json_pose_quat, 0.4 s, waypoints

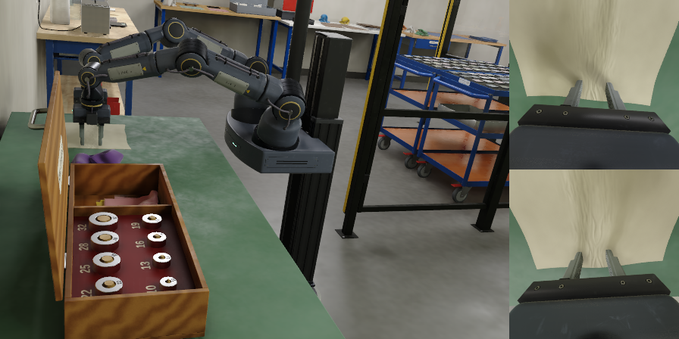R 662 -138 14, 0 0 -100, 100 0 0, 44. L 662 64 14, 0 -10 -99, -100 0 0, 44. Base. Camera 691 1737 616, -31 -88 -37, -95 29 12
{"right": {"position": [0.662, -0.138, 0.014], "rotation": [0.001, -0.708, -0.706, 0.000], "gripper": 0.044}, "left": {"position": [0.662, 0.064, 0.014], "rotation": [0.036, 0.706, -0.706, 0.037], "gripper": 0.044}, "base": [0.000, 0.000, 0.000]}

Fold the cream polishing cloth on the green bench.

{"right": {"position": [0.662, -0.137, 0.010], "rotation": [0.002, -0.711, -0.703, 0.000], "gripper": 0.035}, "left": {"position": [0.661, 0.064, 0.012], "rotation": [0.037, 0.702, -0.710, 0.040], "gripper": 0.035}}
